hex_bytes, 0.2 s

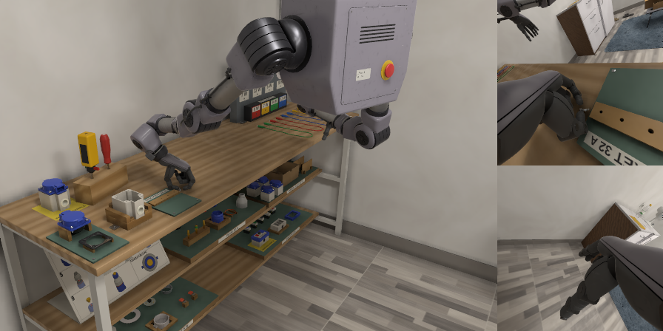R 368 583 1689, -1 100 5, 99 0 14, 96, tips 15 -12 123, 26 105 124, 5 106 125, -16 106 122, -40 102 103. L -232 676 1378, 5 99 -14, -97 2 -26, 4, tips 15 -33 108, 22 -60 110, 5 -44 74, -11 -40 66, -27 -38 60. Base. Camera 1455, 0 39 92, 100 -1 0

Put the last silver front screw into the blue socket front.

8008008008008008000008008008008008008008008008008008008008008008008028047FB800800800FFF8037CE7FD804839801800800800800800800800800800800800800
